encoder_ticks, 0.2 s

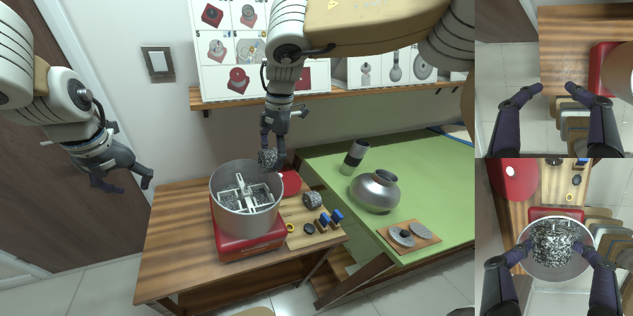R joints 138 11 -127 81 -72 47 -28, 439 -201 336, 0 -1 -100, -100 -2 0, 63, tips 0 -42 146, 0 37 146. L joints 143 14 -121 106 -62 28 -90, 420 163 326, 24 2 -97, 3 -100 -2, 35, tips 0 26 146, 0 -26 147. Torso joints 434. Base. Head -14 38. Camera 112 -21 616, 76 -19 -62, -24 -97 0
3615,2171,598,2972,1224,2586,1727,63,0,-42,146,0,37,146,3673,2208,672,3252,1344,2372,1024,35,0,26,146,0,-26,147,434,0,0,2048,1888,2480

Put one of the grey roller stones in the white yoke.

3598,2083,645,2928,1225,2603,1794,48,0,-4,134,0,-15,122,3673,2209,673,3253,1345,2371,1025,36,0,26,146,0,-26,147,435,0,0,2048,1889,2480
